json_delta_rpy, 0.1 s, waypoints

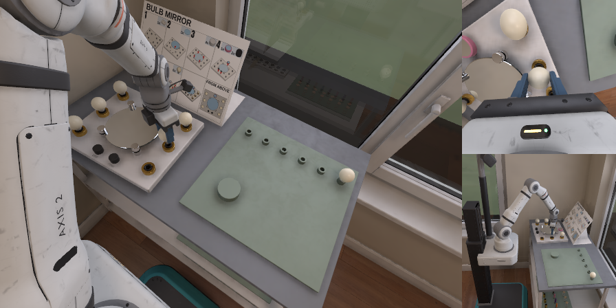R 493 275 100, 1 0 -100, -25 -97 0, 43. Base. Camera 205 -106 671, 50 26 -82, 56 -82 8

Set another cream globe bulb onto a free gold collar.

{"arm": {"position": {"x": 0.0, "y": -0.1, "z": -11.5}, "grip": 0.30}, "base": {"forward": 0.4, "left": 0.0, "turn_left": 0.0}}
